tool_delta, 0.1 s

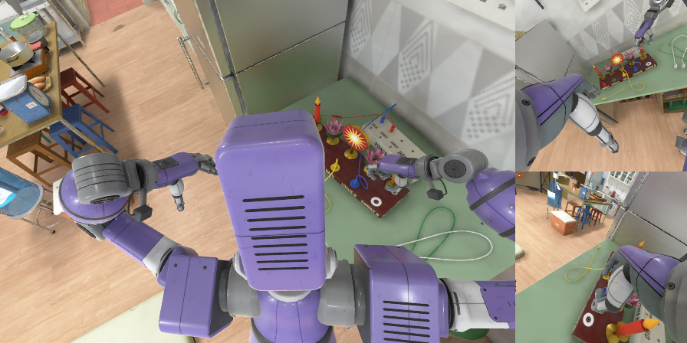R 251 710 338, -19 98 -6, -68 -9 73, 17, tips 16 24 106, 17 69 108, 6 43 74, -10 40 66. L -228 495 260, 1 100 0, -64 0 -77, 96, tips 15 12 123, 21 -106 124, 4 -106 125, -13 -107 122. Base. Camera 924, -14 85 50, 99 17 0

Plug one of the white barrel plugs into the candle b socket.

R497480542494513495501t500500500i500500500m500500500r500500500 L500500500 B500500500
